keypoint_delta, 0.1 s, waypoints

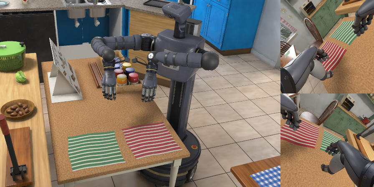R -102 870 1396, 8 100 0, 5 -1 -100, 46, tips 15 16 124, 21 77 125, 4 77 125, -12 77 122, -28 80 109. L 71 871 1395, -7 100 0, 9 1 100, 46, tips 15 -17 124, 21 -77 125, 4 -77 126, -13 -78 122, -28 -79 109. Base. Camera 1035, 3 52 85, 100 -5 0

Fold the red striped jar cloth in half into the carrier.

R516503495507500501491500492t500500500i500500500m500500500r500500500l500500500 L511503470507500497492500508t500500500i500500500m500500500r500500500l500500500 B500500501
